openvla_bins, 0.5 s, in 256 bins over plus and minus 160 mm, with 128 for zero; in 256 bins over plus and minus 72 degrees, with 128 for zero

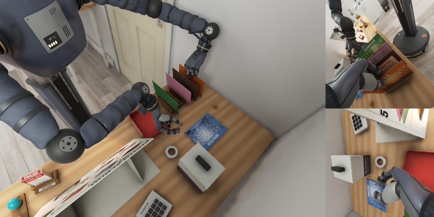R 66 78 721, 95 27 15, -31 81 50, 19, tips 15 30 124, 24 64 125, 6 64 125, -10 40 66, -21 39 60. L 149 -178 879, 12 57 81, 75 -59 30, 0, tips 15 -39 126, 24 -53 126, 7 -53 127, -10 -40 66, -21 -39 60. Base. Camera 743, 3 -57 -82

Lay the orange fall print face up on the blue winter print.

107 107 120 104 142 108 50 128 128 128 128 128 128 128 128 128 128 128 128 128 128 128 128 122 117 128 128 128 0 129 117 123 127 132 125 128 133 124 128 128 124 129 127 125 128 128 128
